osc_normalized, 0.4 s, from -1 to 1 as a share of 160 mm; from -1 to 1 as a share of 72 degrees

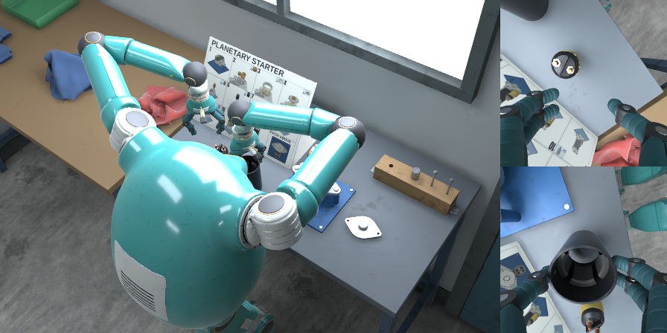R 283 75 109, 0 0 -100, -96 27 0, 69, tips 0 -45 145, 12 41 143, -12 41 145. L 311 264 134, 1 0 -100, -71 70 0, 62, tips 0 40 146, 12 -39 147, -12 -39 147. Base. Camera -500 -706 1465, 45 44 -78, 63 -77 -8

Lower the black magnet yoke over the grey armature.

[0.075, -0.125, 0.456, 0.001, 0.000, -0.061, 0.13, 0.000, 0.000, 0.000, 0.000, 0.000, 0.000, 0.000, 0.000, 0.000, 0.000, 0.000, 0.000, 0.000, 0.000, 0.000, 0.01, 0.000, 0.000, 0.000, 0.000, 0.000, 0.000, 0.000, 0.000, 0.000, 0.000, 0.000, 0.000]
